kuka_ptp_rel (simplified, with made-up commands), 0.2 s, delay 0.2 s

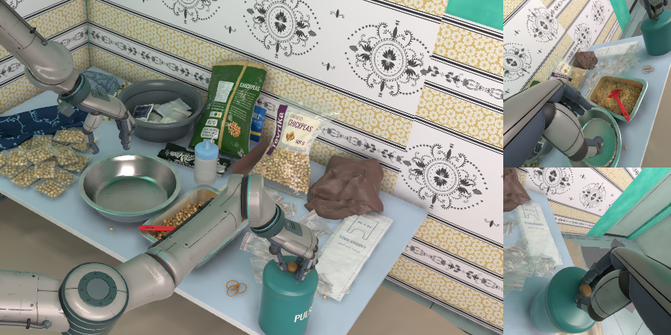R joints 71 17 113 51 -122 -78 76, 757 -136 163, 3 1 -100, 95 -30 2, 12, tips 15 32 122, 22 60 122, 3 59 123, -12 54 119, -27 57 107. L joints 166 4 -3 129 40 0 -45, 498 216 266, 0 0 -100, -100 0 0, 48, tips 15 -16 122, 21 -79 123, 4 -79 123, -13 -79 119, -27 -81 107. Torso joints 383. Camera 224 -919 1095, 38 70 -60, 91 -41 9

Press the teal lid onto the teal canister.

R: PTP_REL {A1 -0.22, A2 -0.42, A3 -0.51, A4 -1.04, A5 -0.27, A6 1.14, A7 -0.33}
R: GRIP(0.3)
L: PTP_REL {A1 -0.20, A2 -0.12, A3 -0.01, A4 -0.19, A5 0.08, A6 -0.13, A7 0.08}
L: GRIP(48.6)
